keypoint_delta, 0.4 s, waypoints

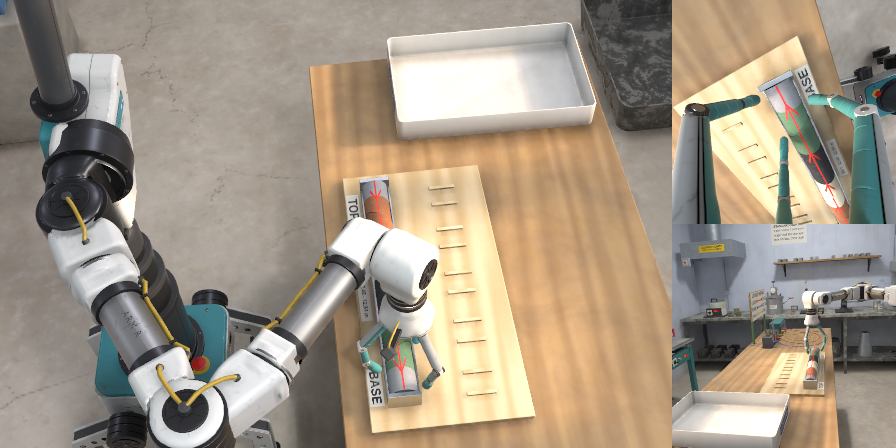R 39 1365 713, 1 100 -1, -62 2 78, 83, tips 0 -47 199, 42 24 199, -42 24 200. Camera 2228, -5 80 59, 100 6 0

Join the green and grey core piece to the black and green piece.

R505412466564463475566514479t500501500i500500500m500501500
